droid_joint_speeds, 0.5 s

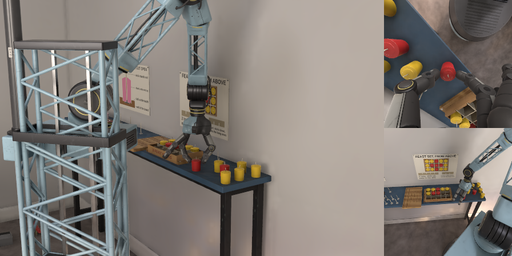R joints 78 37 45 135 -55 30 -83, 404 -280 51, -1 2 -100, -8 100 2, 34, tips 0 -30 175, 30 121 160, 0 28 178, -30 121 160. Torso joints 495. Camera -1497 -778 609, 94 26 -22, 26 -97 0

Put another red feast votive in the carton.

[0.04, -0.08, 0.17, -0.03, 0.19, 0.12, -0.08, 0.87, 0.000, 0.003, -0.001, 0.000, -0.024, 0.015, 0.000, 0.000, 0.000, 0.000, -0.023, 0.015, 0.000]
